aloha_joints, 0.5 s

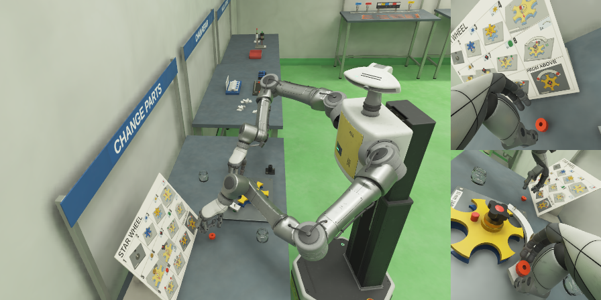R joints 71 68 -92 125 48 -36 44, 575 -157 58, 0 0 -100, 67 75 0, 37, tips 14 24 134, 26 77 135, 7 76 135, -11 44 71. L joints 57 41 -59 100 33 -86 79, 727 170 74, 0 0 -100, -97 -25 0, 46, tips 13 -20 134, 26 -81 135, 7 -82 136, -11 -44 71. Torso joints 733. Base. Camera 696 1084 1070, -4 -83 -56, -100 8 -5
[0.986, 0.722, -1.024, 1.751, 0.570, -1.508, 1.377, 0.44, 0.013, -0.020, 0.134, 0.026, -0.081, 0.135, 0.007, -0.082, 0.136, -0.011, -0.044, 0.071, 1.236, 1.191, -1.598, 2.190, 0.832, -0.629, 0.769, 0.35, 0.014, 0.024, 0.134, 0.026, 0.077, 0.135, 0.007, 0.076, 0.135, -0.011, 0.044, 0.071, 0.733, 0.000, 0.000, 0.000]

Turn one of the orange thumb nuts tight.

[0.986, 0.722, -1.024, 1.751, 0.570, -1.508, 1.377, 0.44, 0.014, -0.020, 0.134, 0.026, -0.082, 0.136, 0.007, -0.082, 0.136, -0.011, -0.044, 0.071, 1.237, 1.193, -1.599, 2.189, 0.837, -0.627, 0.766, 0.28, 0.014, 0.024, 0.134, 0.026, 0.068, 0.135, 0.007, 0.067, 0.135, -0.011, 0.044, 0.071, 0.733, 0.000, 0.000, 0.000]
